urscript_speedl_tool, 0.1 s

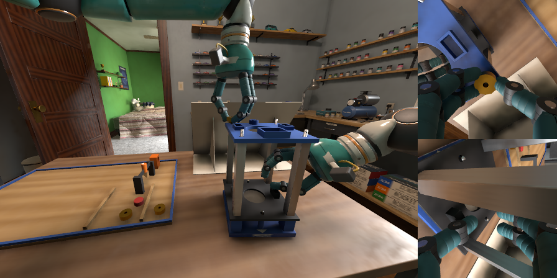R 152 189 294, -75 58 31, -54 -81 22, 22, tips 0 -20 145, 12 19 146, -12 19 146. L 55 48 344, 0 100 -1, -78 1 63, 14, tips 0 16 144, 12 -15 146, -12 -15 146. Base. Head 19 17. Camera 287, 0 30 96, 100 0 0

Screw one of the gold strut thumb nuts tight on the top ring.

speedl(in_tool([0.000, 0.000, 0.000, 0.00, 0.00, 0.00]), a=5) # right
rq_move(198) # right
set_thumb([0.000, 0.000, 0.000]) # right
set_index([0.000, 0.000, 0.000]) # right
set_middle([0.000, 0.000, 0.000]) # right
speedl(in_tool([0.001, 0.006, 0.002, -0.04, -0.03, 2.14]), a=5) # left
rq_move(255) # left
set_thumb([0.000, 0.000, 0.000]) # left
set_index([0.000, 0.000, 0.000]) # left
set_middle([0.000, 0.000, 0.000]) # left
set_base([0.000, 0.000, 0.00])
set_head([0.00, 0.00])
